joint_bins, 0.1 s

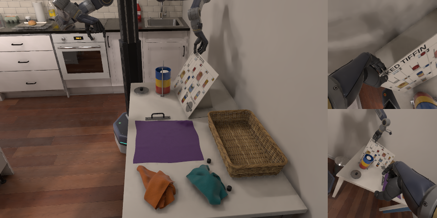R joints 86 67 -61 93 110 -95 -56, 399 -341 1240, 8 19 -98, 42 89 21, 38, tips 15 10 124, 15 84 126, 6 44 74, -10 40 66, -21 39 59. L joints 42 90 -104 83 76 -83 116, 528 252 1101, -10 -33 -94, -28 -90 34, 13, tips 16 -31 124, 22 -60 126, 4 -59 125, -12 -59 121, -27 -60 109. Torso joints 781. Base. Camera 1719 -556 1604, -75 36 -55, 43 90 0

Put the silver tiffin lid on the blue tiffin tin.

128 128 128 128 128 128 128 101 128 128 128 128 128 128 128 128 128 128 128 128 128 128 128 128 128 128 128 128 128 128 89 128 127 128 128 128 128 128 126 128 128 126 128 128 127 128 128 128 128 128
